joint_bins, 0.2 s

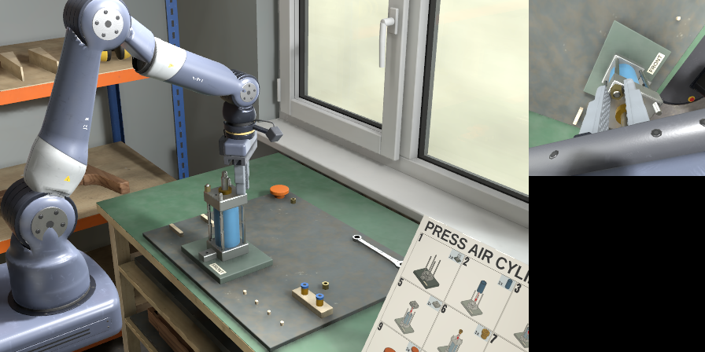R joints 0 29 87 0 63 -133, 501 -1 196, 0 0 -100, -73 -68 0, 20. Torso joints 471. Base. Camera -233 -1166 826, 52 76 -40, 82 -57 -2

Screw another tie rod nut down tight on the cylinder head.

128 128 128 128 128 128 0 128 128 128 128
